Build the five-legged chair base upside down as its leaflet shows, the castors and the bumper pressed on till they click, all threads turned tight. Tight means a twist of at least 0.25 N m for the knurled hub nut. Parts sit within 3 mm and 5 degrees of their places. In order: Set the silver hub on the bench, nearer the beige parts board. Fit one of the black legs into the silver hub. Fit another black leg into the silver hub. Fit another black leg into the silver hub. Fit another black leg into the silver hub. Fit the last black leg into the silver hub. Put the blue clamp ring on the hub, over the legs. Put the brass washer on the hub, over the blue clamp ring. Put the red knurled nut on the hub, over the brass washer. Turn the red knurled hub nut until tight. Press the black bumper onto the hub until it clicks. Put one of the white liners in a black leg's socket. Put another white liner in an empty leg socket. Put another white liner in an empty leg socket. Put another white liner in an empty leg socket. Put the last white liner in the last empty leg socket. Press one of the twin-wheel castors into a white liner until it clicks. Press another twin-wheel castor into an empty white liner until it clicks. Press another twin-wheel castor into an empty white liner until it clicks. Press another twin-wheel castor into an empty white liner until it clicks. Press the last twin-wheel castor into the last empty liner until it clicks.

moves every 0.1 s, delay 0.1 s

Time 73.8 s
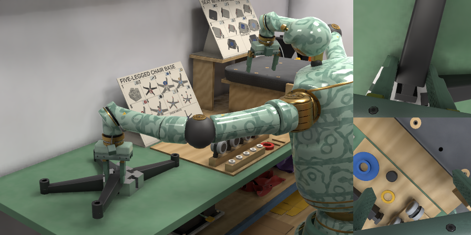C519 R594621770493597521595500531110e667582775 L455675605501600498401501517039e519618573

L501514499
L500512499
L500509500
L501505500
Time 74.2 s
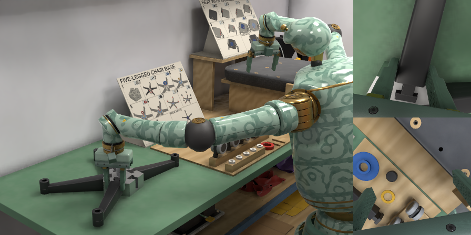C519 R594621770493597521595500531110e667582775 L455680605501600499401501517039e519620573

L501503499
hold
hold
hold
L500500500500500500510
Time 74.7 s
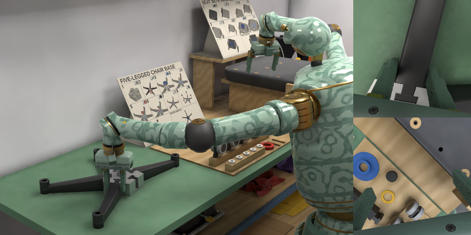C519 R594621770493597521595500531110e667582775 L455681605501600499401501517039e519620573

L500500500500500500508
hold
hold
L501493500
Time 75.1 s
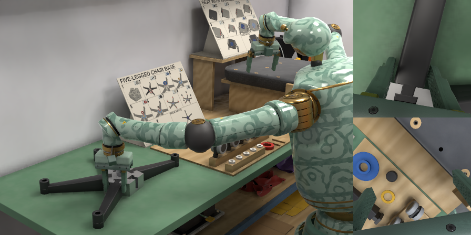C519 R594621770493597521595500531110e667582775 L455681605501600499401501517047e519621573

L501481500
L501470500
L501462500
L508461508500504500500
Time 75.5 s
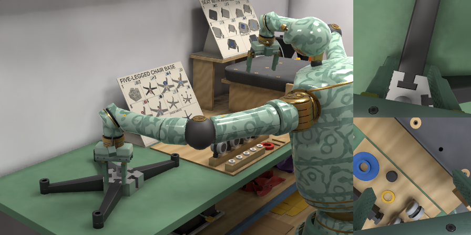C519 R594621770493597521595500531110e667582775 L455670605500600499401501517047e519616572

L519463521500510500500e501483495
L529473532500517500500
L536487541500521500500
L540498546500523499500
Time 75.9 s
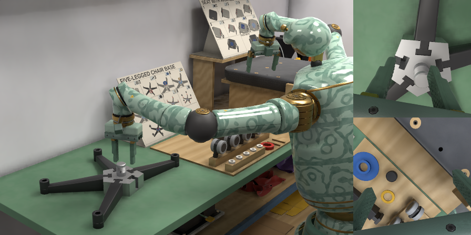C519 R594621770493597521595500531110e667582775 L466659617499600499407499538047e520612570

L542501547500524499500
L542500547500525499500
L543500548500525499500
L542501547500524499500
